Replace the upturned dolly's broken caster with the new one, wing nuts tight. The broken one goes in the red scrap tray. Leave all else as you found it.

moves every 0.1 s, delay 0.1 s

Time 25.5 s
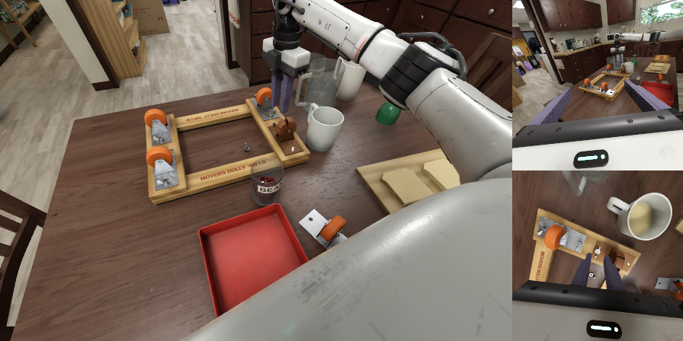C551 R519596388500600500557500418030e566542331 L384549271553517583584501446128e394586181 E471550

R500526500
R500528500
R500526500
R500521500
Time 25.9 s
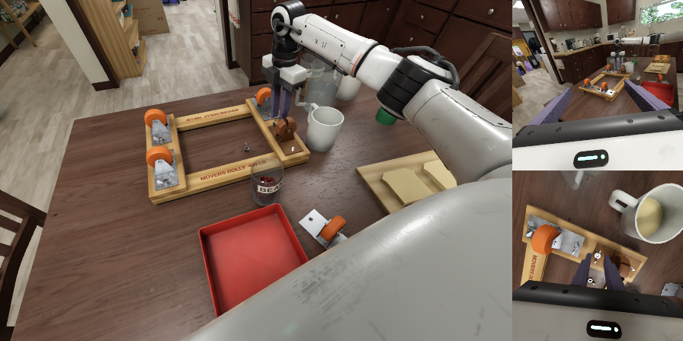C551 R520607388500600499557500418030e566547330 L384549271553517583584501446128e394586181 E471550

R500515499
R500510500
R500505500500501500500
hold
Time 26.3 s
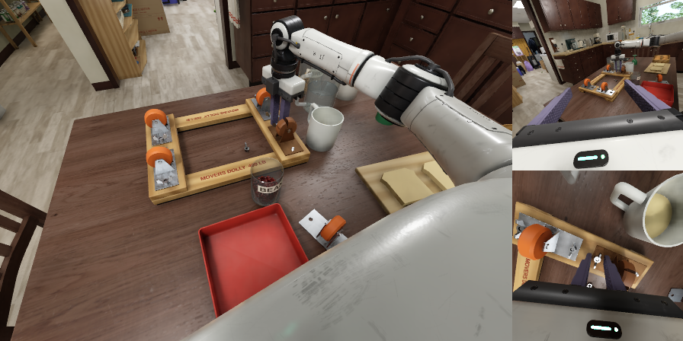C551 R520613388500600500557500418030e567550330 L384549271553517583584501446128e394586181 E471550

hold
R500500500500500500470
hold
hold
hold
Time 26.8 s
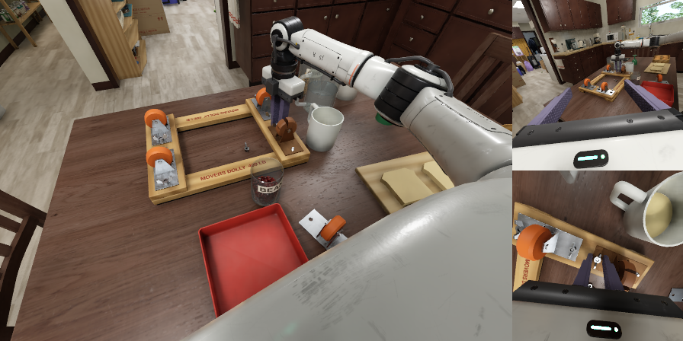C551 R519613388500600500556500417015e567550330 L384549271553517583584501446128e394586181 E471550

hold
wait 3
R500500500500482500500
R500500500500463500500
R500500500500456500500
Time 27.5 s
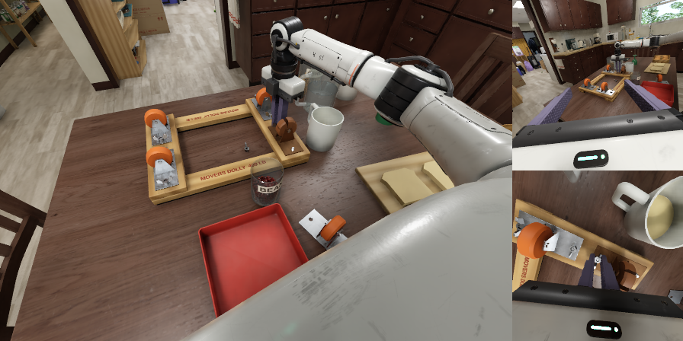C551 R519613388500600500570500429014e566549330 L384549271553517583584501446128e394586181 E471550

R500500500500456500500
R500500500500456500500
R500500500500456501500
R500500500500456501500
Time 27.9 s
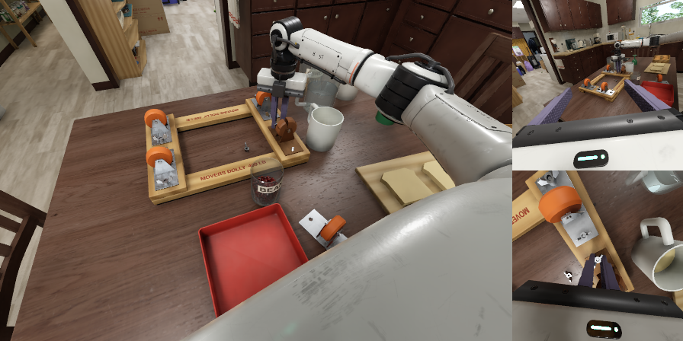C551 R519613388500600500599500487014e567549330 L384549271553517583584501446128e394586181 E471550

R500500500500459500532
R499500500500474500500
hold
hold
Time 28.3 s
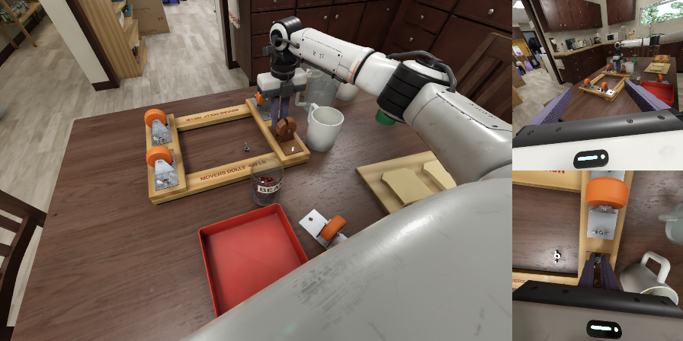C551 R519613388500600500594500534019e567548330 L384549271553517583584501446128e394586181 E471550

hold
hold
R501500500
hold
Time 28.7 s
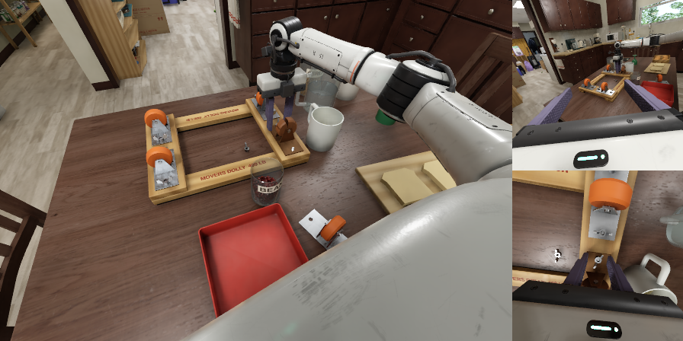C551 R519613388500600500594500533046e567548330 L384549271553517583584501446128e394586181 E471550

hold
hold
R498496497
R496492496
R488493506
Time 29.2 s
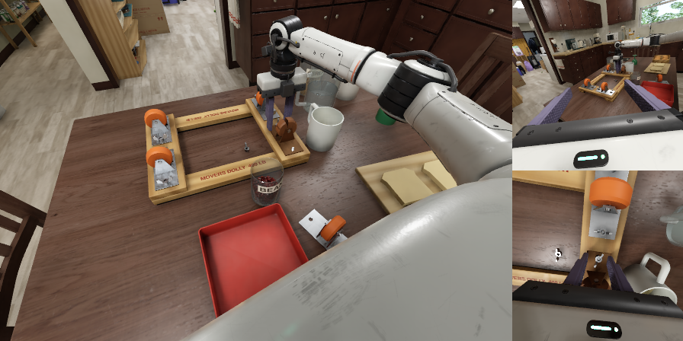C551 R519611387500600500594500533046e567547330 L384549271553517583584501446128e394586181 E471550

R481496516500499500500
R481499512
R485499502501500500500
R487499495
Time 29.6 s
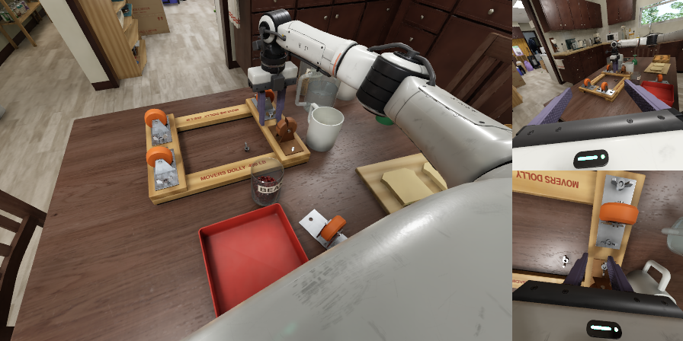C551 R512610391501600500594499534047e556546331 L384549271553517583584501446128e394586181 E471550

R486499491
R488499485
R496500480
R509500478
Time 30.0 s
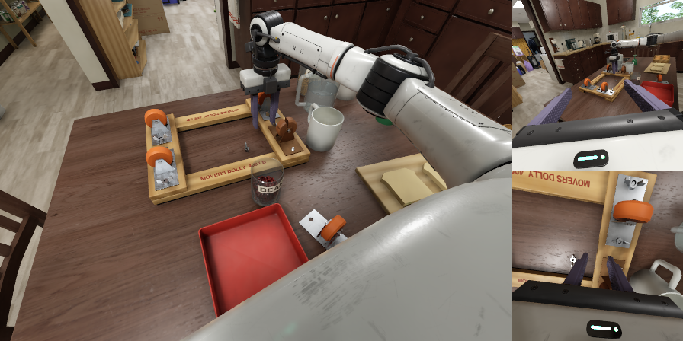C551 R508610385500600501594499534046e560547331 L384549271553517583584501446128e395586181 E471550

R517501477
R519500486
R516500498
R514500506499500500500
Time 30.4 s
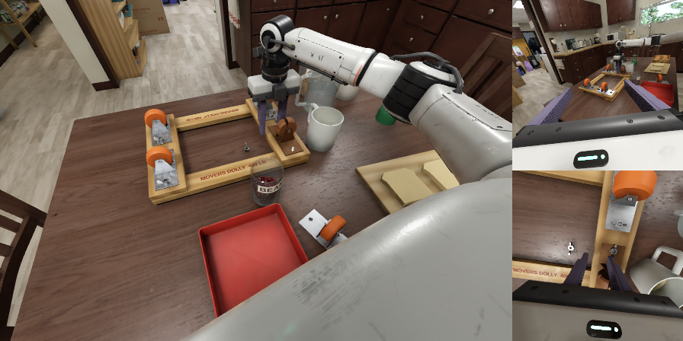C551 R514610379500600501594500534045e570548329 L384549271553517583584501446128e394586181 E471550

R514500510
R513501515
R504500519
R492500523
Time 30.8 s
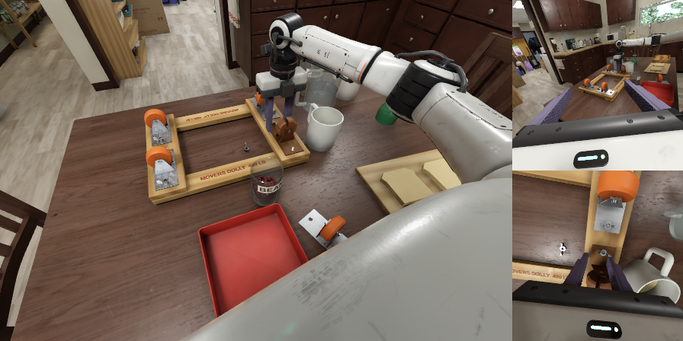C551 R518610384500600500594501534046e571548329 L384549271553517583584501446128e394586181 E471550

R482500523
R481500513
R484499502
R486499495
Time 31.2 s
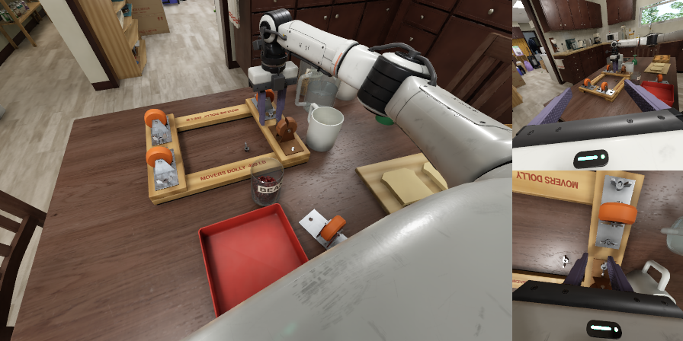C551 R512610391501600500594500534047e557546331 L384549271553517583584501446128e394586181 E471550

R485499490
R488499484
R496499481
R508500478
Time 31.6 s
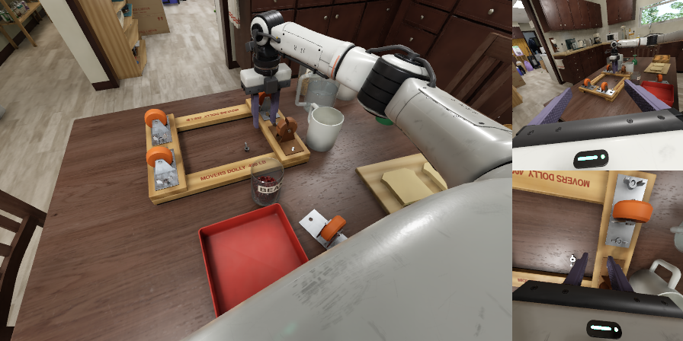C551 R508610386500600501594499534047e558546331 L384549271553517583584501446128e395586181 E471550

R517500477
R519500486
R515500497
R514501505
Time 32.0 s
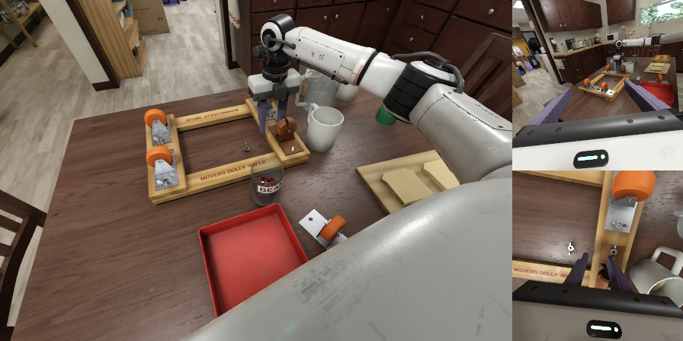C551 R514610380499600501594500534045e570548329 L384549271553517583584501446128e394586181 E471550

R514501509
R511500515
R504499519
R492499522
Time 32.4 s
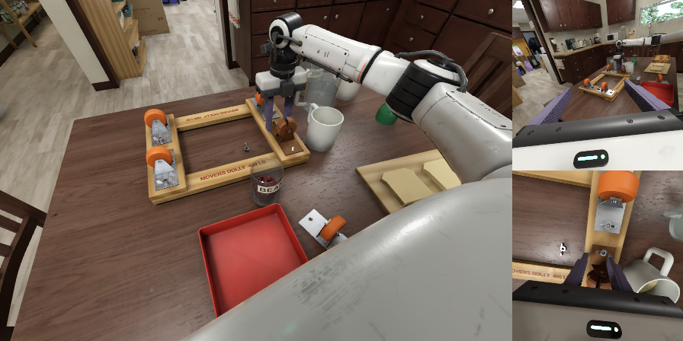C551 R518610384500600500594500534046e570548329 L384549271553517583584501446128e394586181 E471550

R483500523
R481500514
R484500502
R486499495
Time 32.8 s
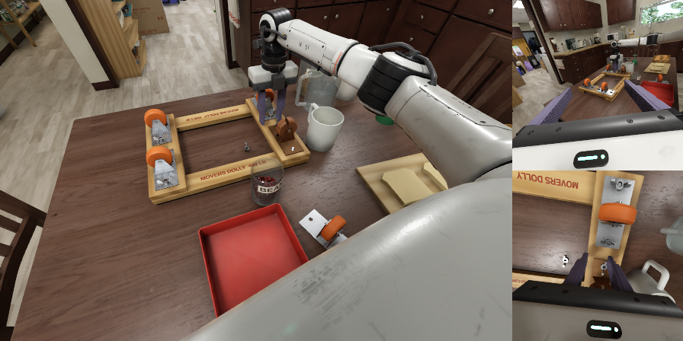C551 R513610391500600499594500534047e558545331 L384549271553517583584501446128e395586181 E471550

R486499490
R488499484
R496500481
R508500478
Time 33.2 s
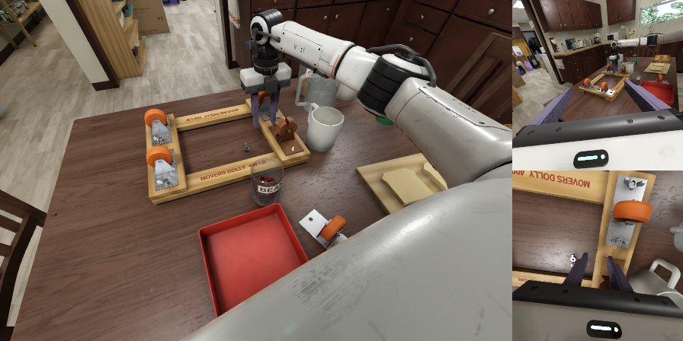C551 R508609386500600501594500534046e560547331 L384549271553517583584501446128e395586181 E471550

R517501477
R519500486
R516500498
R514500505
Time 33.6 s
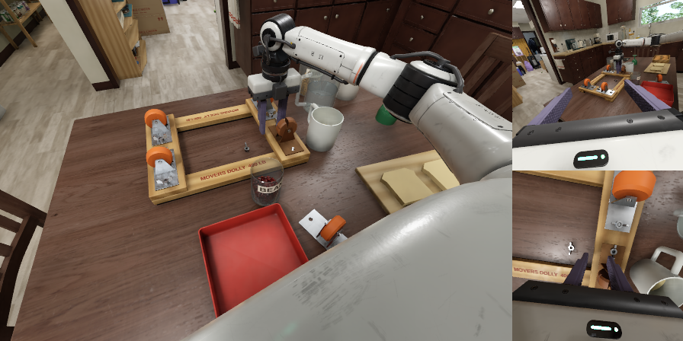C551 R514609380499600501594500534045e571548329 L384549271553517583584501446128e395586181 E471550

R514500509
R511500515
R504500519
R492500522
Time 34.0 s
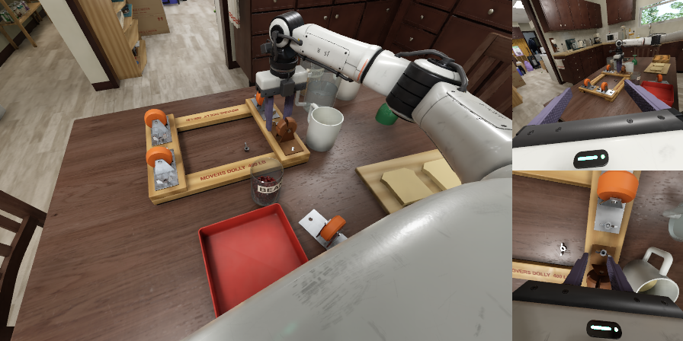C551 R518609384500600500594500534046e570547329 L384549271553517583584501446128e394586181 E471550

R483500523
R481500514
R484499502
R486499495
